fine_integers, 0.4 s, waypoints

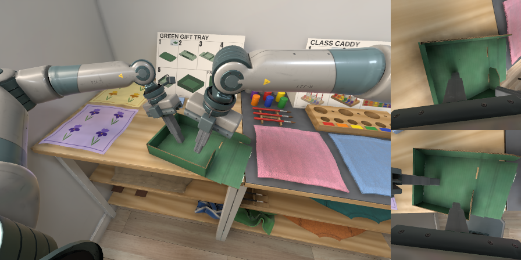R 449 135 75, 3 25 -97, -11 -96 -25, 0. L 517 230 16, -5 -43 -90, -10 -90 43, 0. Base. Head 20 42. Camera 131 30 451, 70 25 -67, 34 -94 0
44866,13491,7523,-28872,1604,-228,0,51671,23020,1598,26933,-1538,-312,0,0,0,0,3492,7336

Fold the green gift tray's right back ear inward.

49211,8221,8229,-28869,1617,-175,3,51668,23059,705,27026,-1502,-377,0,-4,-2,1,3485,7321
